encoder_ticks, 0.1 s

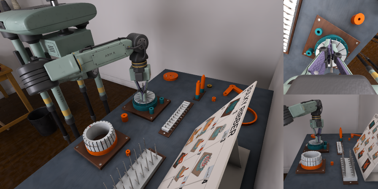R joints 61 109 -72 129 113 -94 133, 568 41 82, 3 -6 -100, -87 -49 0, 1. Torso joints 578. Base. Camera 983 -438 516, -55 62 -55, 79 60 -11
2739,3289,1231,3521,3339,982,3557,1,578,0,0,2048

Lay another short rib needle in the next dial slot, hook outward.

2732,3295,1227,3516,3339,982,3568,0,578,0,0,2048
